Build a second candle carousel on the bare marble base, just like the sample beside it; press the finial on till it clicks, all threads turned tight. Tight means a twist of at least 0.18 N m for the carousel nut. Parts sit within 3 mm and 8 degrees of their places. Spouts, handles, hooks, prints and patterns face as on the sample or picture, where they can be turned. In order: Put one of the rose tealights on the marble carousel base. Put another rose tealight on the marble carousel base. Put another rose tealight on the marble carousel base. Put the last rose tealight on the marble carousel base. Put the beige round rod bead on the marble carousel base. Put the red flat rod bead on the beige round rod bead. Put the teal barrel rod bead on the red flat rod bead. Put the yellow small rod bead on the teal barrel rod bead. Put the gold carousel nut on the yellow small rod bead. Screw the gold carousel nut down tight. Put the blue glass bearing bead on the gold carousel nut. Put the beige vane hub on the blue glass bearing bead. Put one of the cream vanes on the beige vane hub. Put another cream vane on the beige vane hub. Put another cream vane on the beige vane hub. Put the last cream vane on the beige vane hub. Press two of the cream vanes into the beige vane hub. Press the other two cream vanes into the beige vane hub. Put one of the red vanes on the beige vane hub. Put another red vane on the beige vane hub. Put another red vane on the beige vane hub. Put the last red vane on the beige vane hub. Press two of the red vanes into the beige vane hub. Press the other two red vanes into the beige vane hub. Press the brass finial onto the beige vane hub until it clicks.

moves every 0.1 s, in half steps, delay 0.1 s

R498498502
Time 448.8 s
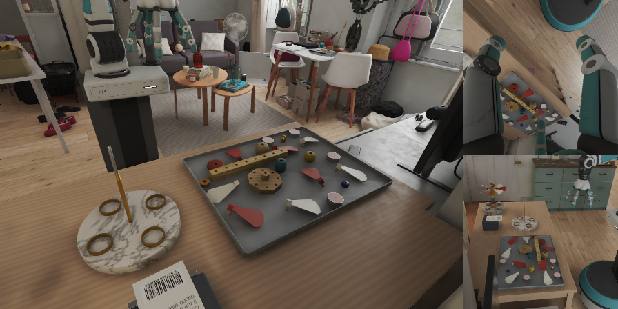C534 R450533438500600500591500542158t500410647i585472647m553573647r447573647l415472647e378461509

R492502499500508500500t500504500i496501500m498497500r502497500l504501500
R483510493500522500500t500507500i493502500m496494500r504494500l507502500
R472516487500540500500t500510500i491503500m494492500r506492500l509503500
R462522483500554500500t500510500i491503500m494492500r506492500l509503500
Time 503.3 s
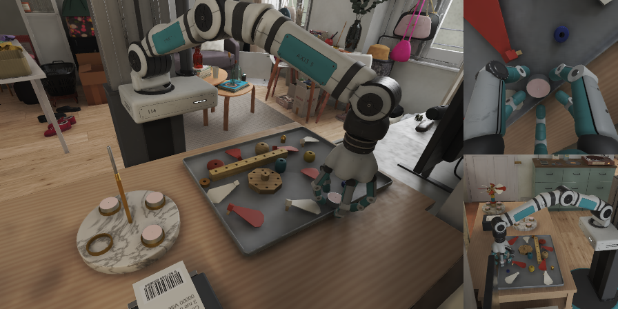C534 R565601357500600500532500405063t500459646i533489647m520528647r475534647l467489647e489512421

Ri492503500l508503500
hold
Ri496501499l504501499
Ri493502498l506501499
Ri491502497l508502498
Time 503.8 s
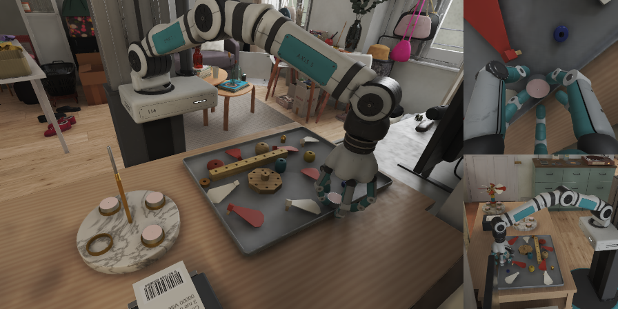C534 R565601357500600500532500405063t500459646i526492648m520528647r475534647l474492647e490512421

Ri490502496l510502497
Ri489501495l511502496
Ri488500494l513501495
hold
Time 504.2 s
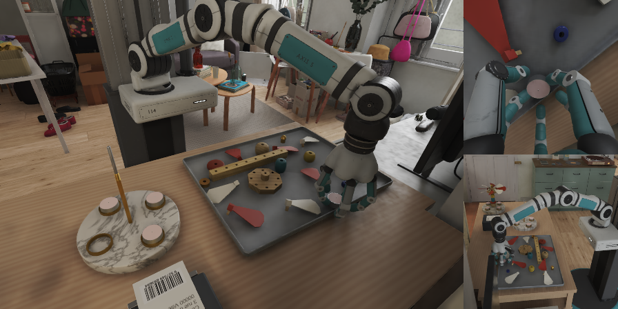C534 R565601357500600500532500405063t500459646i524493647m520528647r475534647l475493648e490512421

hold
R498482502
R498466502
R498458500
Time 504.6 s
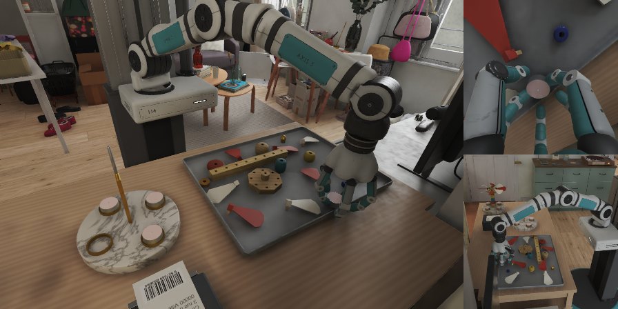C534 R565599357500600500532500405063t500459646i524493646m520528647r475534647l475493648e489512421

R496464499
R496478501
R498490502
hold
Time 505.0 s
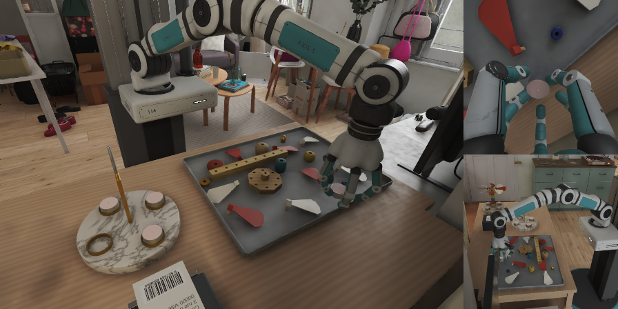C534 R565593357500600500532500405063t500459646i524493646m520528647r475534647l475493648e489509422

hold
Ri499500500m496495500r506492500l502500498
Ri498499501r506492501l503499498
Ri496499500m497496500r506492500l504499496
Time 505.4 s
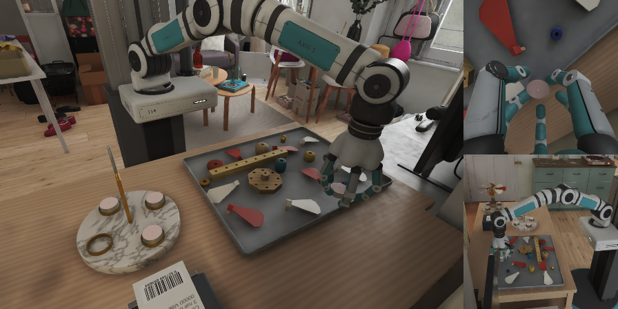C534 R565592357500600500532500405061t500459646i525493647m520527647r476533647l475493648e489510422

Ri493500499r505494500l506499497
Ri491501497l507500497
Ri489502495l508501498
Ri490502495l509502499
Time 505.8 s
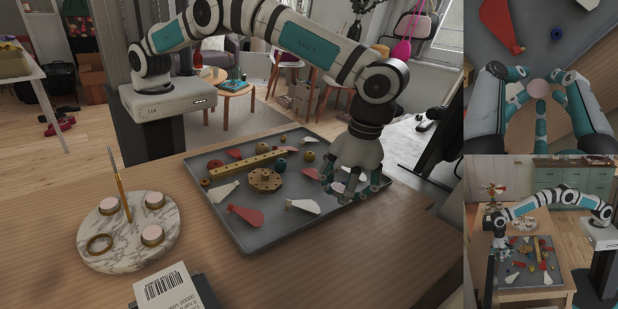C534 R565592357500600500532500405051t500459646i525492648m517523647r483524647l475491646e489510422

hold
hold
R496486499500502500500t500503500i498500499m498497500r502496499l502500498
R492474499500508500500t500506500m497496500r503495499l502500498
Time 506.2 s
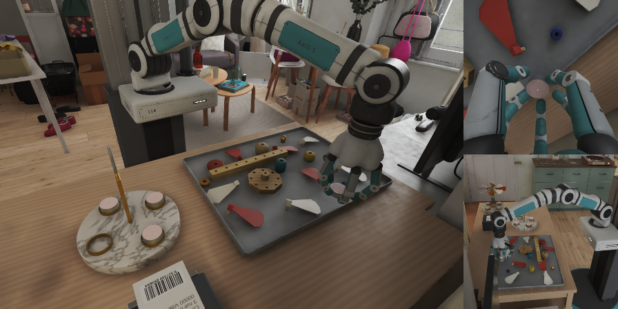C534 R565592357500600500532500405050t500459646i524493647m517523647r483523647l475492648e489510422

R478460496498522500500t500509500i498500499m497496500r503495500
R459454491500534500500t500510500m497496500
R431458478500546498500t500511500i498500499
R408472468500554500500t500500499i496500499m499498499r501498499l504501499
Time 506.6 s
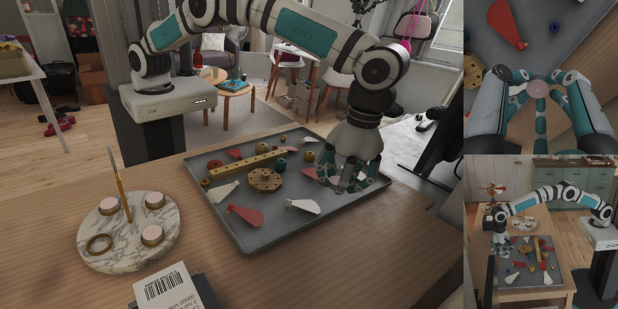C534 R561585356500600500517500401037t500468646i525493647m514519647r486519647l474492647e485504423

R398480465500558500500t500500498i491502496m496495496r504494496l509503496
R399486461500560500500t500504497i487504494m494491494r507490494l513504494
R399490459500560500500t500507497i486504493m493491494r507490494l514504493
R399494459500558500500t500506498i487504494m494492496r506491495
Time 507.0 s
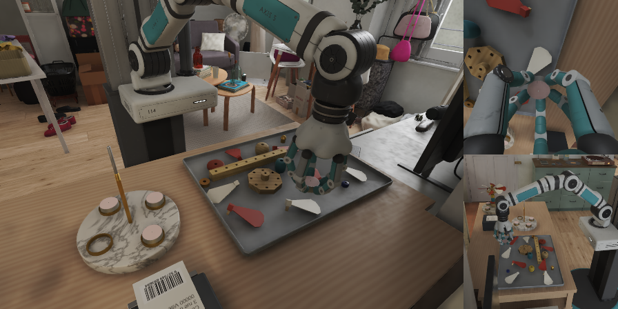C534 R540581348501600500473500404032t500470645i523492647m512517645r488517646l475492647e474493422

R400496457500558500500
R402496457500560502500
R402496457502560502500
R400496455500558500500
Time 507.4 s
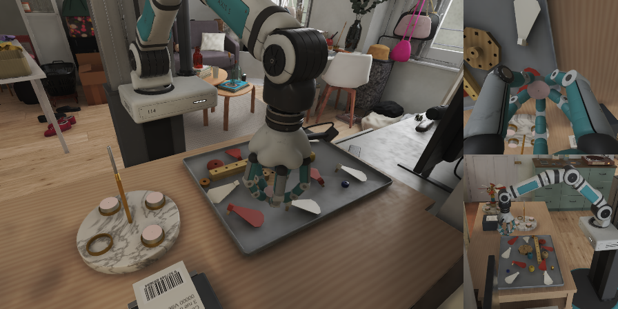C534 R516580337500600500429500429031t500470645i523492646m512516646r488517646l475492647e462488419

R400496455500558500500
R400496457500560500500
R400498457500560502500
R399498459500558502500
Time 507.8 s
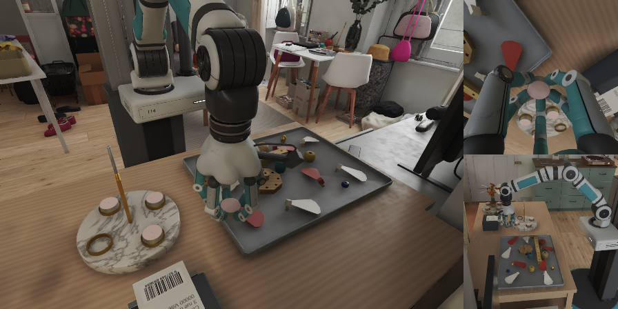C534 R497580328501600500407501463031t500470645i523492646m512516646r488517646l475492647e455487416

R399500461500558500500
R398500465500560500500
R397500471500560502500
R396502478498558502500
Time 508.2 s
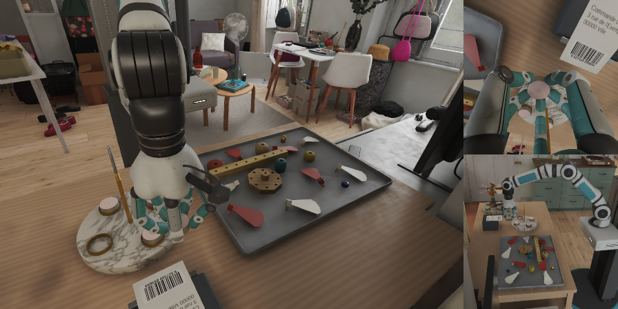C534 R472580318501600501401500514031t500470645i523492646m512516646r488517646l475492647e444487412

R394508488498558500500
R396514501500558500500
R408524519500556502500
R424534532500552502500
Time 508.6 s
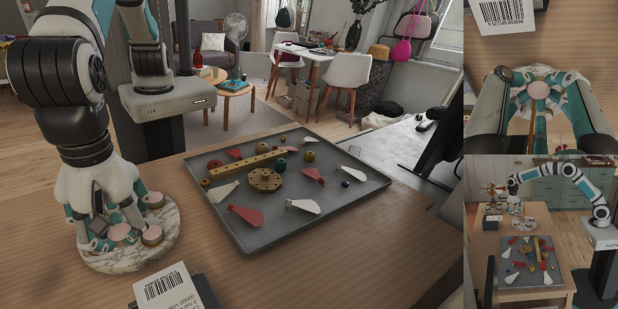C534 R451582316501600500414501551031t500470645i523492646m512516646r488517646l475492647e437486412

R450540530500542500500
R476542522500532500500
R492526513500518502500
hold
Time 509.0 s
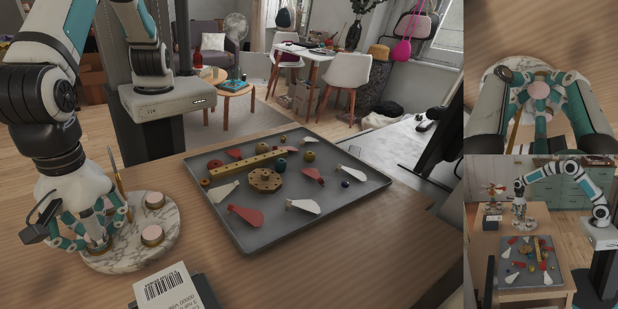C534 R439592322501600500437500578031t500470645i523492646m512516646r488517646l475492647e433484413

hold
hold
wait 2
R502498502
hold
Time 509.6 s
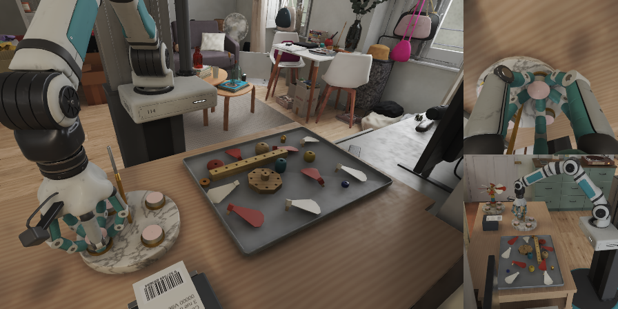C534 R439592322500600500437500578031t500470645i523492646m512516646r488517646l475492647e433484413

R502498502
hold
hold
hold
R495506503
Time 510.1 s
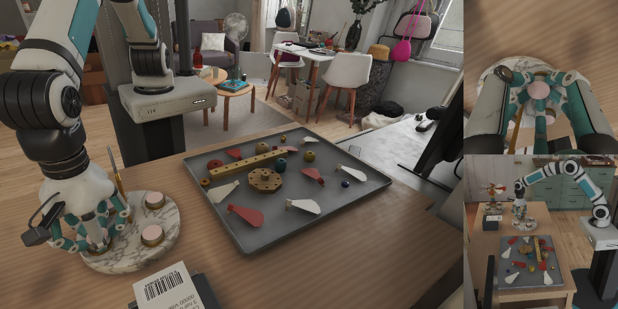C534 R440592322500600500437500578031t500470645i523492646m512516646r488517646l475492647e433484413

R493512507
R495514505
R497510504
R500506502
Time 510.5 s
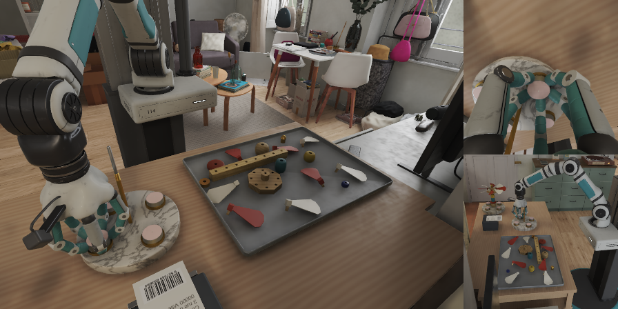C534 R439595323500600500437500578031t500470645i523492646m512516646r488517646l475492647e433485413

hold
hold
Rt500503499i493502497m497496498r503496498l507502497
Rt500499500i499500500m500499500r501500500l501500500
Ri501500500m501500500r500501500l499500500
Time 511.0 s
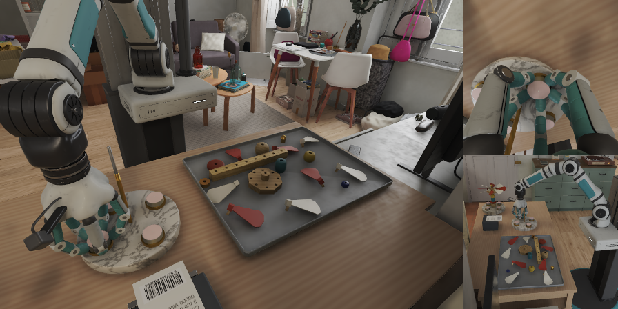C534 R439595323500600500437500578032t500470645i523493646m512517646r487517646l475492647e433485413

Rt500499500m501501500
Rt500499500i502500500r500500499l500500499
R498500502t500499500m501501500r499501500
Rt500495500i507498501m503504500r497504500l496498500
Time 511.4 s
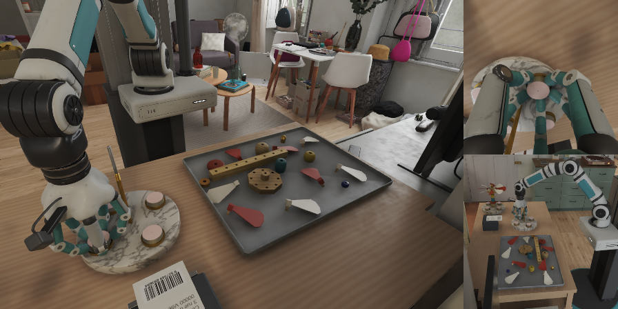C534 R439595323500600500437500578035t500468646i524492646m513518646r487519646l473491647e433485413

Rt500494500i512496500m506509500r493509500l491497499
R500498502t500495501i509497500m507510500r493509500l493498500
Rt500498501i505498500
R500484502t500500501m503504501
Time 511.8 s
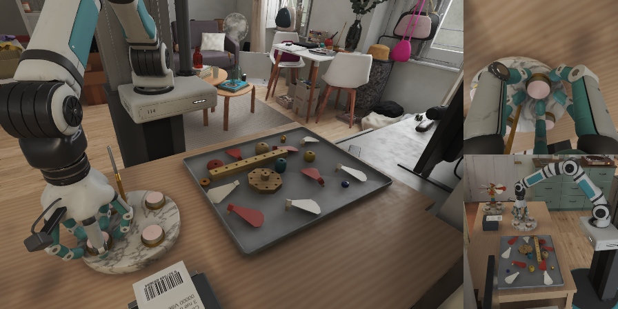C534 R439595323500600500437500578053t500462646i534489646m519526646r480527646l466489646e433485413

R500460500500498500500t500502500
R508444487500494500500
R521444469500492500500
R541456460500490500500
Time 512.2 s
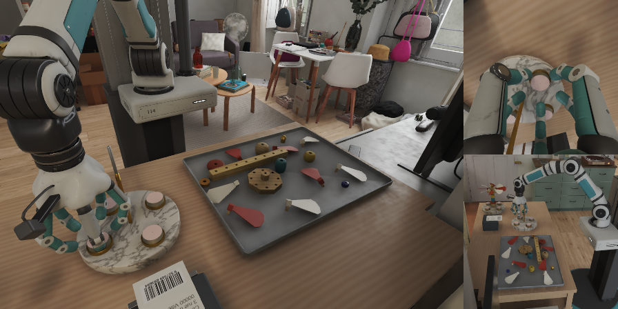C534 R441585319500600500434500576056t500464646i534489646m521529647r479529646l466489647e433484413

R559468461500488500500
R574476482500488500500
R585482512500488498500
R586484543498486498500
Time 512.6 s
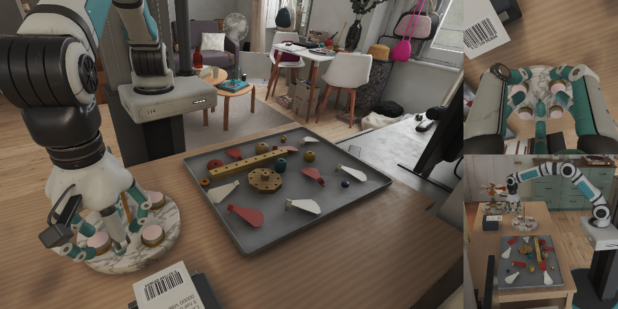C534 R454580315500600500429500570056t500464646i534489646m521529647r479529646l466489647e438487410

R582486567498486500500
R576488580500486500500
R569490587500484500500
R564492590500484500500
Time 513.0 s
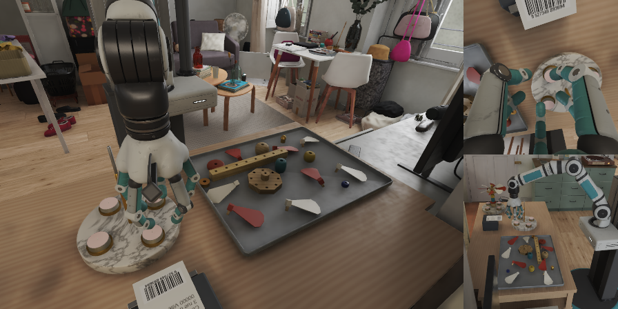C534 R472578329500600500421500562056t500464646i534489646m521529647r479529646l466489647e444481419

R561492594500486498500
R559492595502486498500
R557494597502484500500
R555496596502484500500
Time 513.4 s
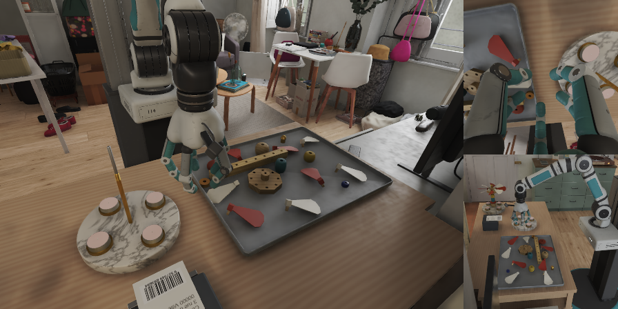C534 R486577350500600500415500552056t500464646i534489646m521529647r479529646l466489647e446473433

R555496596500486498500
R555498596500486498500
R555500596502486500500
R555504594502486500500
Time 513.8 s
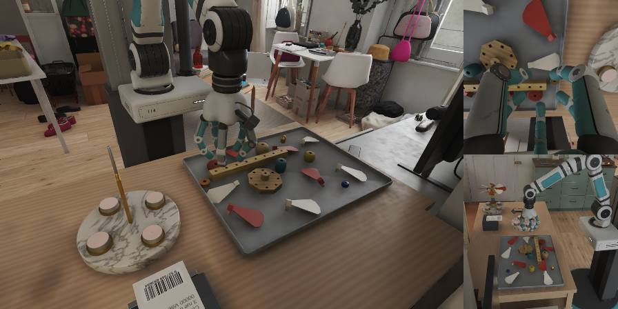C534 R499577371500600499409500542056t500464646i534489646m521529647r479529646l466489647e447468445

R555506594502484498500
R555510594500484498500
R557514593500486498500
R558522587502486498500
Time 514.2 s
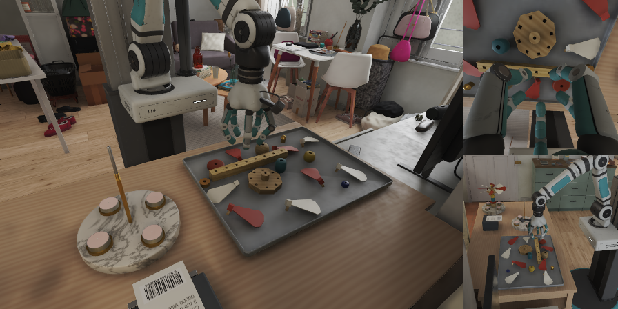C534 R512579393500600499405500531056t500464646i534489646m521529647r479529646l466489647e448465453

R557532583502484500500
R548540565500486500500
R531544542500490498500
R515534521502494498500
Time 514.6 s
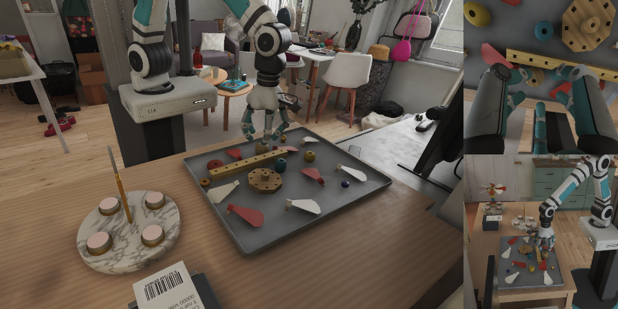C534 R524587409499600499402500521056t500464646i534489646m521529647r479529646l466489647e453466456

R505514507
hold
hold
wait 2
R496498499
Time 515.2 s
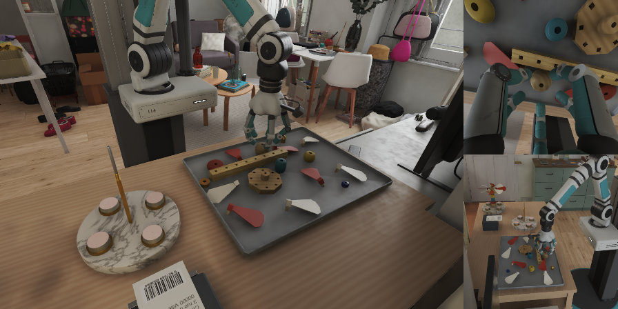C534 R525590410500600500402500519056t500464646i534489646m521529647r479529646l466489647e456467455

hold
R496498499
hold
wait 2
R498510502t500503500i497501500m498497500r502498501l503501500
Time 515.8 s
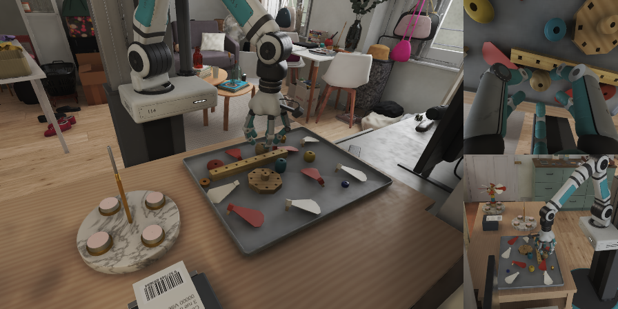C534 R525590410500600500402500519056t500464646i534489646m521529647r479529646l466489647e456467455

R498520502t500505500i496501500m497495500r502497501l505501500
R498522502i496501500m497495500r503497500
R496518501t500505500i496501500m497496500r503496500l505501500
R493512507i496502500r503496500l504501500
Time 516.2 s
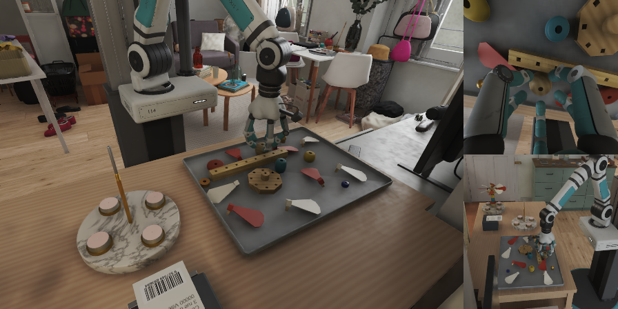C534 R525594410500600500402500519048t500468646i531490646m518525647r481526647l469490647e458468454

R490504512t500502499i497501499m497496498r503496499l504501499
R485498518t500506498i492503497m494492496r505493496l508503497
R482496521t500499500i500499500m500499500r500499500l500501500
R485498520t500502499i497501499m499498499r502497499l503501499
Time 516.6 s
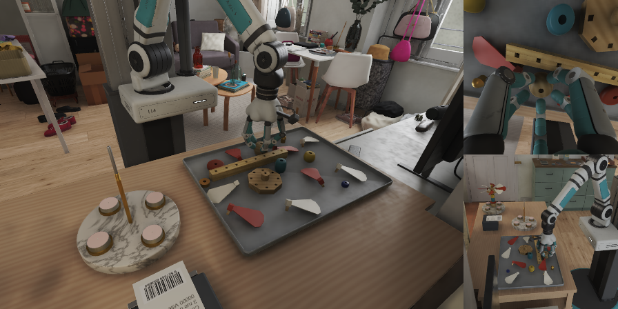C534 R523595413500600500402500519034t500474645i525492645m514519645r486520645l476492645e456467455

R487498516t500504499i494502498m497495498r504495498l506502498
Rt500508497i490503496m494492496r506492496l510503496
hold
Rt500503499i497501499m498497499r501498499l503501499
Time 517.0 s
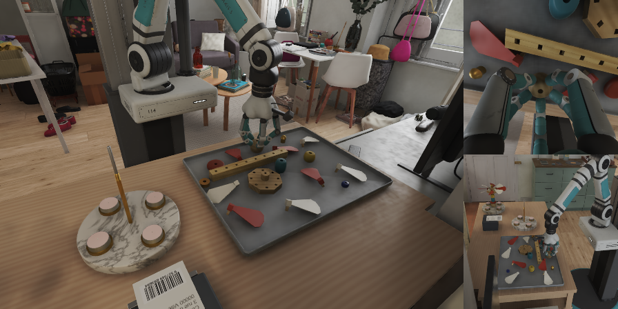C534 R521595416500600500402500519031t500475645i523492645m513518645r487517644l478493645e455467457

Rt500499500i500499500m500499500r499501501l499500500
Rm501500500
R498496500t500501500i499500500m500500499r501500500l501500500
R498494500t500501500i499501500l501500500
R498490500i500501500r500500499
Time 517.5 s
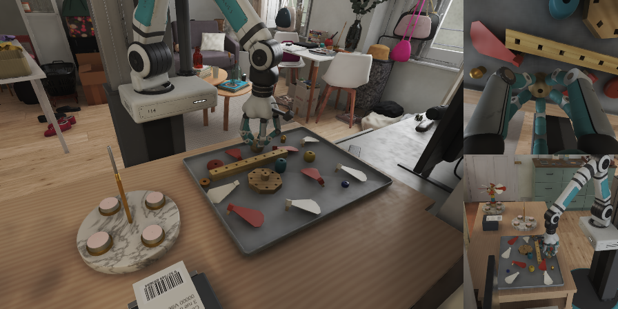C534 R521595416500600500402500519032t500474645i524492645m514519645r487518645l477493645e455467457

R498490500t500499500i501500500m500501501l499500500
Rt500496500i504499500m503505501r496504500l496499500
Rt500492501i508497501m506508502r494508502l492497501
Rr494508502l492497501
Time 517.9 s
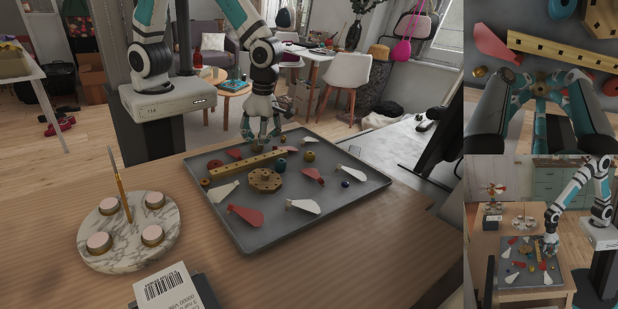C534 R521594416500600500402500519034t500473645i525492645m514520645r486519644l476492645e454466457

Ri505498501m504505501l494498501
Rr498503501
R498508500
R498520500
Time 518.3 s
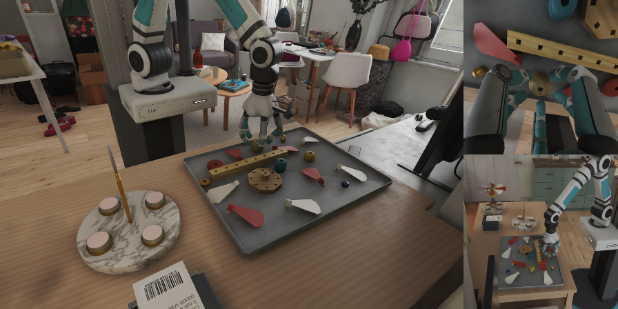C534 R521594416500600500402500519050t500466646i532490646m520527646r481526646l469490646e454466457

R498522500
R498518500l499500500
R498510500
hold
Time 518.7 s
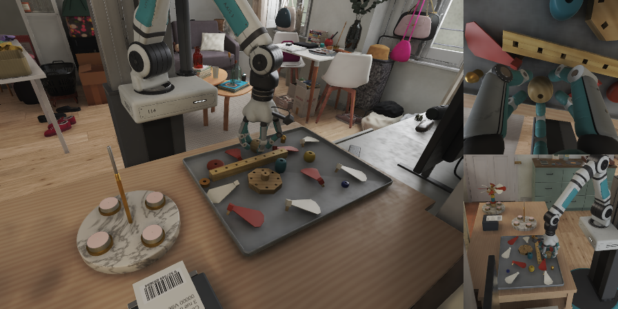C534 R521598415500600500402500519051t500466646i532490646m520527646r480527646l468490646e457468455

hold
R498498502t500501500i499500500m499499500r501499500l501500500
Rt500505500i496501500m497496500r503496500l504501500
Rt500508500i493502500m495493500l508502500
Rt500505500i496501500m497496500r503496500l506502500
Rt500505500i496501500m497496500r503496500l504502500
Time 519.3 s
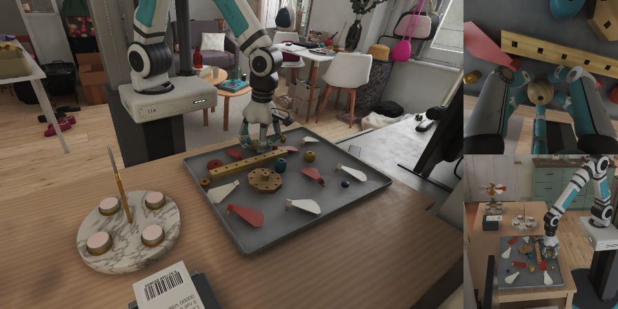C534 R521599415500600500402500519043t500471647i529491646m517524647r482524647l471490646e457468455

Rt500499500i496502500m500500499r501498500l500501500
Rt500501499i499501499m499498499l502501499
Rt500505497i495502497m496494497r504495497l507502497
Rt500509497i491503496m493490496r507491495l511503496
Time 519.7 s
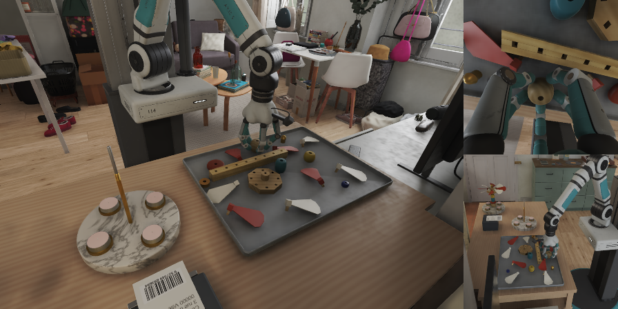C534 R521599415500600500402500519040t500473646i526491646m516523647r483522647l474492646e457468455

Rt500509496i489503495m492489494r508489494l512504494
R498494500l512503495
R498474500
R496452499m492490495
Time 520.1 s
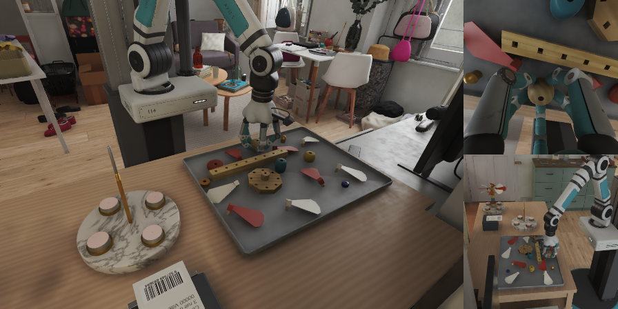C534 R521598415500600500402500519038t500473646i526492646m516522646r484522646l475492646e457468455

R492438497500496500500r507491495l511504495
R488432490500494500500
R472432473500490500500
R455434456500486500500
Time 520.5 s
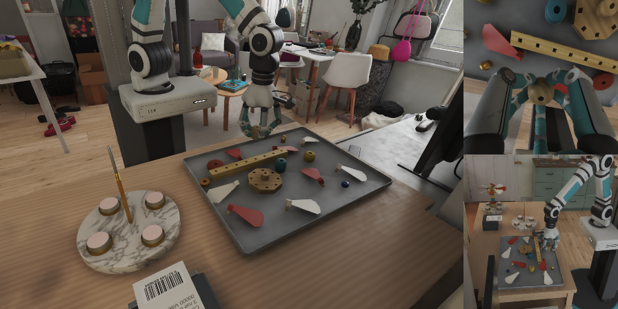C534 R520585414500600500401500516038t500473646i526492646m516522646r484522646l475492646e450465459

R443440442500484500500
R436446434500484500500
R434450432500484500500
R434450432498482502500
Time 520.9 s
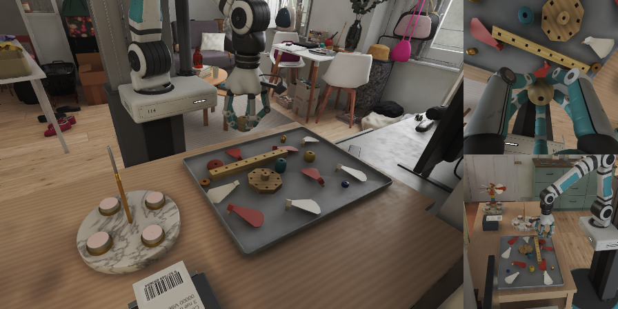C534 R507572400501600500400501503038t500473646i526492646m516522646r484522646l475492646e441463462

R434450432498482502500
R434450432500484500500
R435452430500484500500
R435452430500484502500
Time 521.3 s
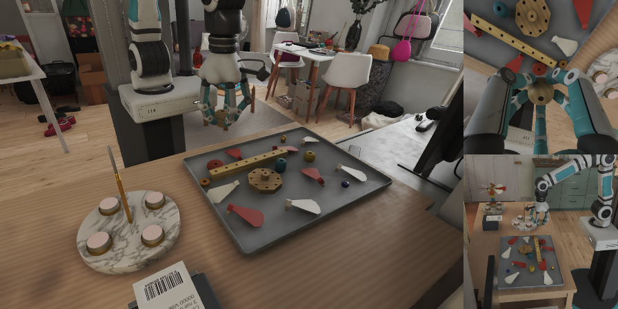C534 R493561385501600500400501490038t500473646i526492646m516522646r484522646l475492646e437462462

R435452430500484502500
R435452430498482502500
R435452430498482502500
R435452430500484500500
